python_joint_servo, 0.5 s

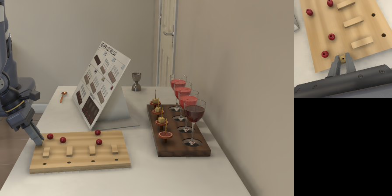R joints 72 49 123 92 28 16, 255 -255 856, 49 1 -87, 3 -100 0, 17. Torso joints 570. Base. Camera 500 -1331 1348, 9 95 -31, 100 -8 3
arm.servo_j([1.255, 0.852, 2.150, 1.610, 0.495, 0.280])
arm.gripper.move(0.017)
torso.move(0.570)
base.move(0.000, 0.000, 0.000)

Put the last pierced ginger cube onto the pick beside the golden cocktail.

arm.servo_j([1.123, 0.653, 2.115, 1.270, 0.500, 0.777])
arm.gripper.move(0.010)
